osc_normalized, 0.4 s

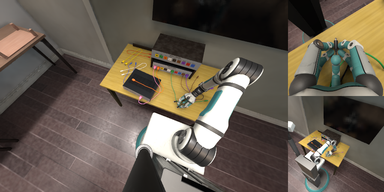R 407 2 775, -59 41 -69, 80 16 -58, 22, tips 0 -22 147, 21 -7 146, 9 10 146, 12 -17 93, -12 -5 146. Base. Camera -1 209 1637, 39 16 -91, 37 -93 0

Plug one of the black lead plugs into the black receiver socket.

[-0.015, 0.012, 0.002, -0.003, -0.006, 0.007, 0.67, 0.000, 0.000, 0.000, 0.000, 0.000, 0.000, 0.012, 0.035, 0.006, 0.000, 0.000, 0.000, -0.047, 0.005, 0.009, 0.000, 0.000, 0.000]
